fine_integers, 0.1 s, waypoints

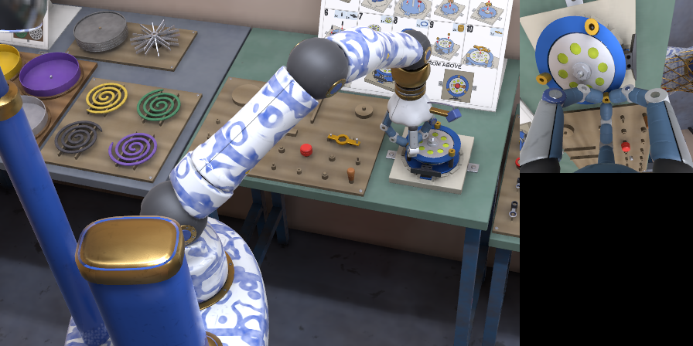R 416 -414 52, 0 -1 -100, -57 82 -1, 10, tips 0 -14 133, 11 6 133, -11 6 134. Base. Camera -878 -301 1317, 69 11 -71, 5 -99 -10
41614,-41428,5199,9409,-29951,155,1036,0,-1400,13265,1111,642,13332,-1112,618,13394,0,0,0

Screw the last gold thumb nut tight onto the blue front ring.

41585,-41474,5118,9325,-29991,157,0,0,-900,13065,711,442,13033,-612,318,12994,56,-33,0
